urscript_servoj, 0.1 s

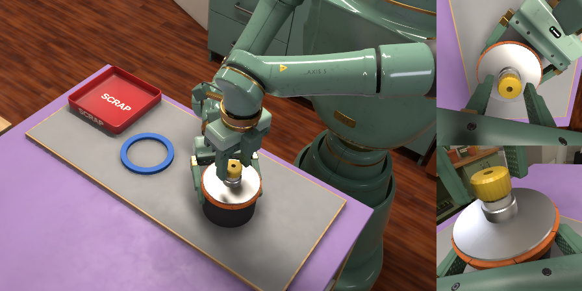R joints 27 14 -22 110 -146 62 -44, 555 -30 56, 57 75 -32, 80 -60 0, 104. L joints 122 -4 -118 61 151 -92 163, 555 -31 137, 0 -1 -100, -98 18 0, 46. Torso joints 273. Base. Camera 1065 325 847, -54 -42 -73, -66 75 6
servoj([0.4682, 0.2389, -0.3801, 1.9140, -2.5556, 1.0800, -0.7598]) # right
rq_move(15) # right
servoj([2.1313, -0.0729, -2.0581, 1.0722, 2.6434, -1.5971, 2.8454]) # left
rq_move(149) # left
set_torso([0.273])
set_base([0.000, 0.000, 0.0000])

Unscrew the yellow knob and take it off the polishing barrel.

servoj([0.4664, 0.2383, -0.3806, 1.9144, -2.5558, 1.0768, -0.7622]) # right
rq_move(38) # right
servoj([2.1235, -0.0732, -2.0438, 1.0649, 2.6359, -1.6106, 2.8011]) # left
rq_move(146) # left
